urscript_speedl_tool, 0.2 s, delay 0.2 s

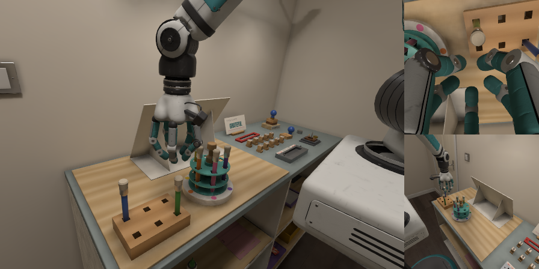R -48 219 436, 1 100 1, -94 1 35, 32, tips 0 -24 147, 23 -8 146, 14 20 147, -14 20 147, -23 -7 146. Base. Camera 420, 3 35 94, 100 -8 0

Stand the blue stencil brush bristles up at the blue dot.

speedl(in_tool([0.176, 0.115, 0.023, 0.00, 0.00, 0.00]), a=5)
rq_move(202)
set_thumb([0.000, 0.000, 0.000])
set_index([0.000, 0.000, 0.000])
set_middle([0.000, 0.000, 0.000])
set_ring([0.000, 0.000, 0.000])
set_little([0.000, 0.000, 0.000])
set_base([0.000, 0.000, 0.00])
